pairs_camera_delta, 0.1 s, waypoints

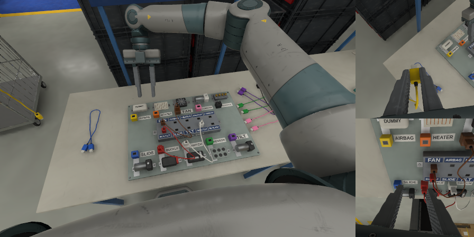R -129 -103 596, 1 91 42, 100 -1 0, 45. L -485 -256 301, 16 18 97, 92 33 -22, 19. Base. Head -11 57. Camera 643, 0 -54 -84

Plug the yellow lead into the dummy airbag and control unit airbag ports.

R: position x=-40 y=+52 z=+36 rotation rx=+0.5 ry=+1.9 rz=+3.8 | L: position x=-8 y=-32 z=-45 rotation rx=-3.9 ry=-7.6 rz=-8.9 grip=-18 | base forward=-1 left=-1 turn_left=+0.0 | head pan=+0.2 tilt=-0.1
